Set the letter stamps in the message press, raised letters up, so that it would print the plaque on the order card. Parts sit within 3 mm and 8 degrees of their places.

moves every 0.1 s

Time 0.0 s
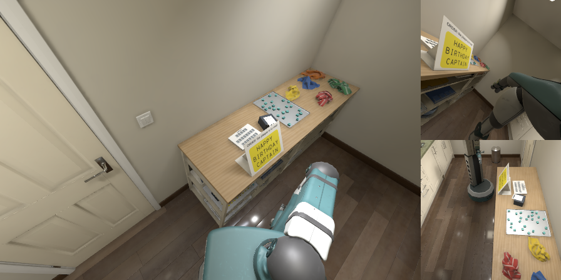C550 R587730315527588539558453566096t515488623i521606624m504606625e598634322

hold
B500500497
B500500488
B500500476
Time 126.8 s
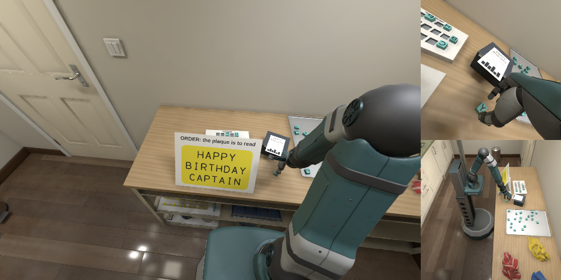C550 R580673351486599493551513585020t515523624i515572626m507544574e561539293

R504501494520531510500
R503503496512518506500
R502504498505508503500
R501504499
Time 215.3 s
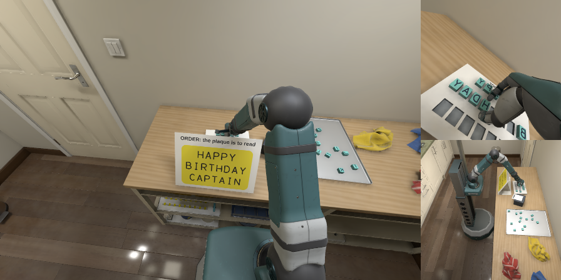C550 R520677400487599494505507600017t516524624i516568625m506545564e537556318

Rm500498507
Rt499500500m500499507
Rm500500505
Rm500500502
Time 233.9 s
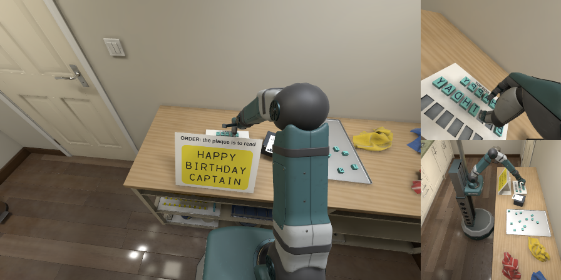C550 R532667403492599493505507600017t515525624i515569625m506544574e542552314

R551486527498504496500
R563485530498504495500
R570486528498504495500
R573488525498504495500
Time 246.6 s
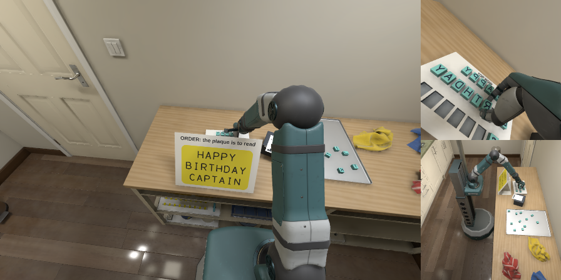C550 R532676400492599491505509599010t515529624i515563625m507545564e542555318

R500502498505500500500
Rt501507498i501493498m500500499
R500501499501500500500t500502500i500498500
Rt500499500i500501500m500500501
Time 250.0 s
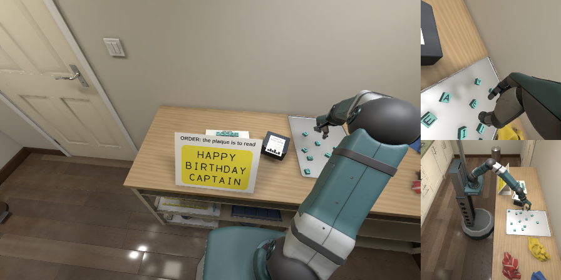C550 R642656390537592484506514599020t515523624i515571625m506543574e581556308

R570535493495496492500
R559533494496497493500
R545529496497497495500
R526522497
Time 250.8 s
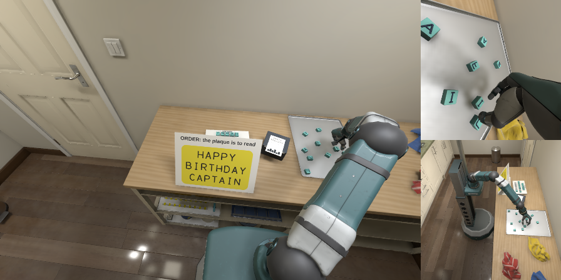C550 R669674387547586480503521598020t515523624i515571625m506543574e597576313

hold
hold
hold
R500503500
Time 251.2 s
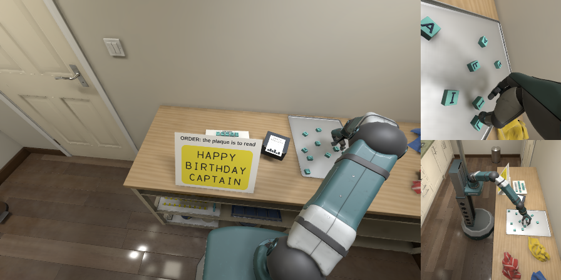C550 R669674387547586480503521598020t515523624i515571625m506543574e597576313

R501507500
R501510500
R500511500t500504500i500495500
R500509500t500501500i500499500
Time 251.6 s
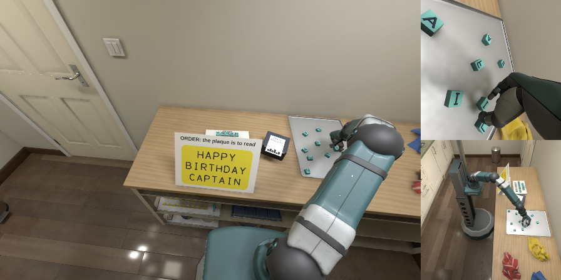C550 R669679387547586480503521598017t515524624i515570625m506543574e597578314

R500507500t500504500i500496500m500500499
Ri500496500m500500501
Ri500496500
Rt500502500i500496500
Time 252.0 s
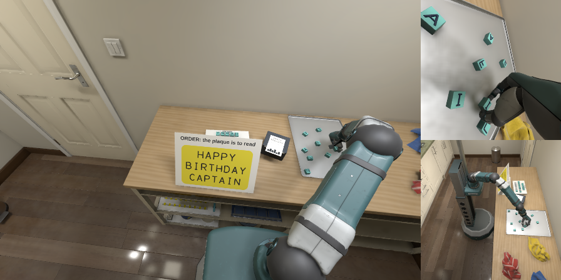C550 R669680387547586480503521598013t516527624i516566625m506543574e598579314

Rt500502500i500496500
R500495500t500503500
R499489500t500501500i500499499
R499481499t500504499i500495498m500500498
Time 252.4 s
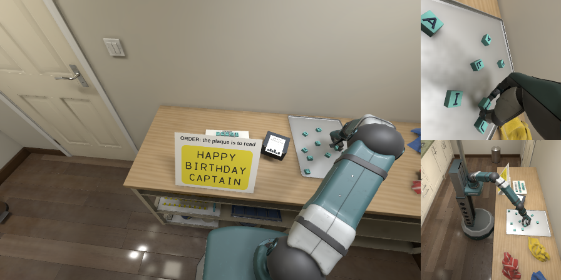C550 R669677387547586480503521598012t516527624i516565625m506543575e597578314

R496478495t500508498i501492497m500500497
R487483481501503502500t500509498i501491498
R475493467501507504500m500500497
R462498454502510507500m500500497
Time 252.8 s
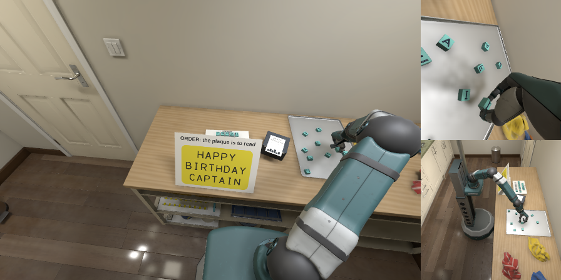C550 R662672378542588479508519598010t515528624i515563625m506543571e594568309

R451501448502512508500t501509498i501491498m500500497
R444502449502511509500m500500497
R440502455502510509500t501510498m500500497
R436502463502509509500
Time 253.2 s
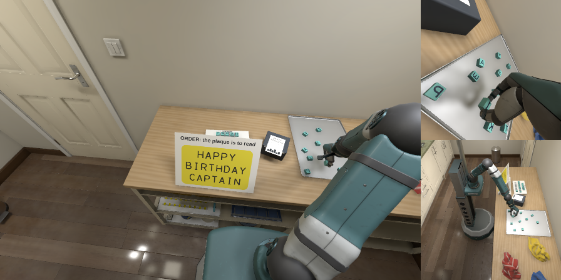C550 R638672358529593478521517596010t515529624i515564625m506544567e584552299

R433502469501507509500m500500497
R429502476501505509500
R427502484501502509500t501509498m500500497
R424502492500499509500
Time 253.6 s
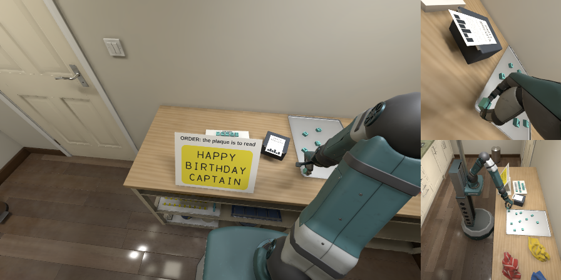C550 R609673349517596479524517596010t515529624i515564625m506544564e572543294

R424503498500497508500
R435504503499496507500m500501499
R450505506499496505500
R470511506
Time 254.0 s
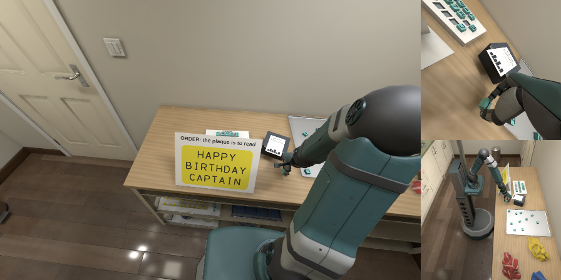C550 R586675349510597479517519597010t515529624i515564625m506544563e563540293

R485516503500499502500
R494514502
R497509502t501507498i501493498
R499504501t500502499i500498499
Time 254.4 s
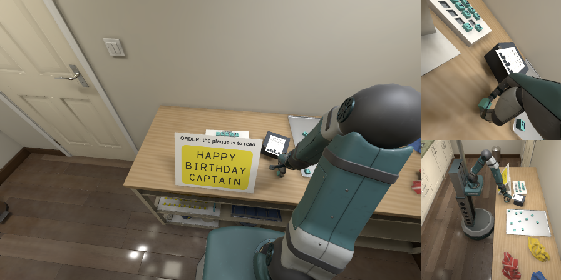C550 R584680350509597479517520597010t515529624i515564625m506545563e563542298

Rt500499500i500501500
Rt500497500i500503500
Rt500496500i500504500
hold
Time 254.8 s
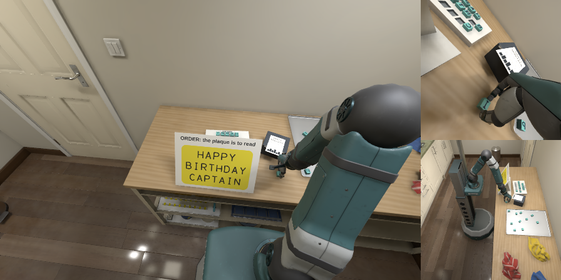C550 R584680350509597479517520597015t515525624i515567625m506545563e563543298

Ri500503500m500499503
Rm500500506
Rm500500506
Rm500500506
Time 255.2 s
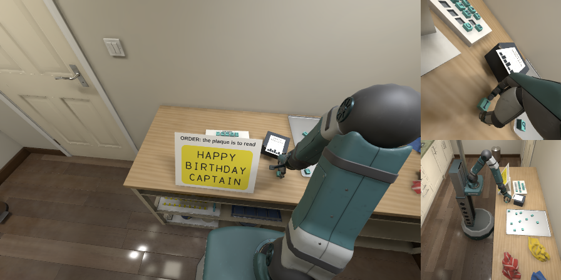C550 R584680350509597479517520597018t515524624i515570625m506544569e563543298

Rm500500505
Rm500499504
Rm500500502
Rt500498501i500501500m500500502
R500496500
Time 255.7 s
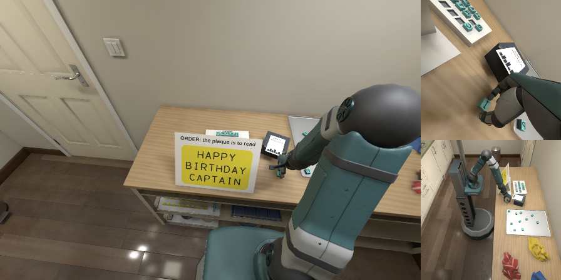C550 R584680350509597479517520597018t515524624i515570625m507543573e563543298

R500491500i500501500
R500484500
R500481500
R499486499501500499500
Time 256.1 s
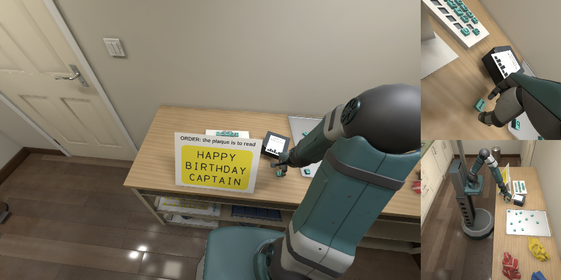C550 R584674350509597479517519597020t515522625i515571625m507543574e561540294

R499494499503500499500
R498499500505499498500
R498502500506499497500
R498505499505499498500
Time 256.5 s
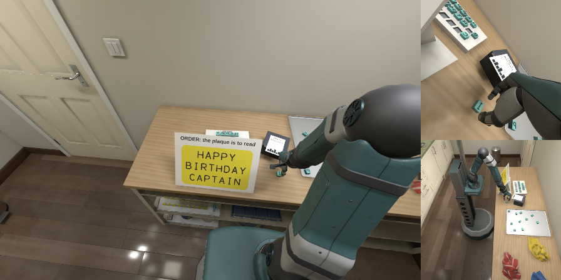C550 R583673350512598485516513598020t515522625i515571625m507543574e560539292

R499508499
R500513500
R500516500t501507500i500495500
R500514500
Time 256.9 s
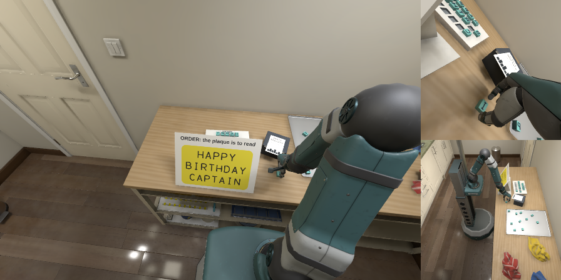C550 R583678350513598487516511598019t515523625i515571625m507543574e562541296

R500509500i500495500
Rt500505500i500495500
Rt500502499i500498499
Rt500506498i501495498m500500499
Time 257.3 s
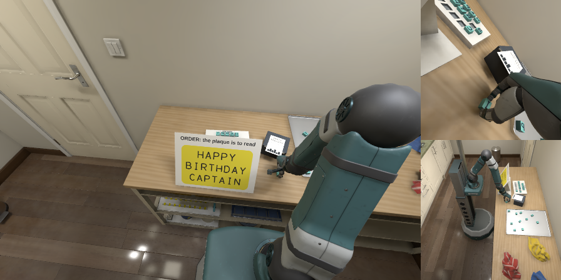C550 R583680350513598487516511598010t516529625i515566626m507543574e563543298

Rt500509497i501491497m500500497
R500495500t500510497i501490498
R500487500i501491498m500500497
R500473500t501509498m500500497
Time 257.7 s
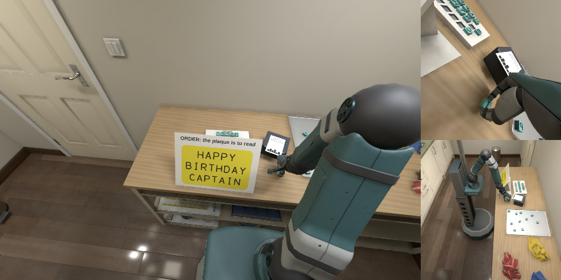C550 R583678350513598487516511598008t515531624i515565625m507544571e562541296

R499462501m500500497
R494460507500499500500m500500497
R487464516499497502500
R475468531498496504500m500500497
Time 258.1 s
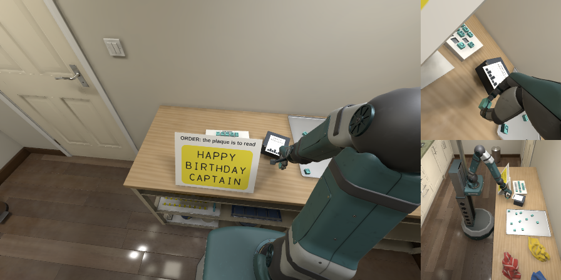C550 R580663353512598487514511598008t515531624i515565625m507544568e556535284

R464471544497495505500
R456478552497495506500
R453486556497496506500m500500497
R451496558496497506500
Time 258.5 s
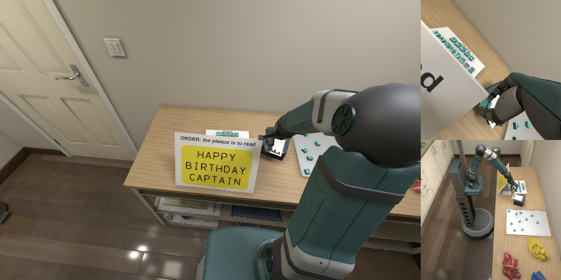C550 R564653372506598483506516598008t515531624i515565625m507544565e552536289

R451505557496498506500
R452515554496499505500m500501499
R457522549497500504500
R468526536498501503500
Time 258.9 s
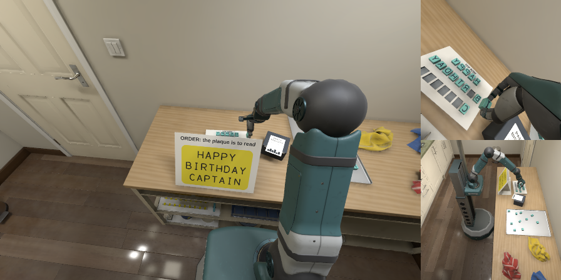C550 R546658394499597477503523597009t515531624i515565625m507544563e547546307

R480527521499501502500
R490527509
R496526503
R498520500
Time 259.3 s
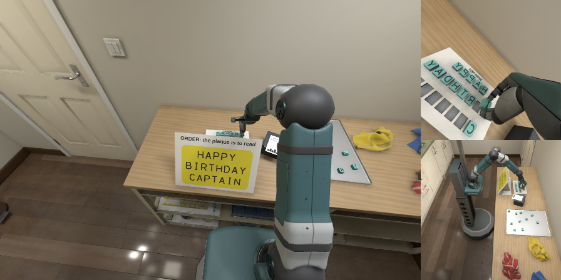C550 R541668400497597475503525597009t515531624i515565625m507545563e545554316

R499512500
R500505500
hold
hold
hold
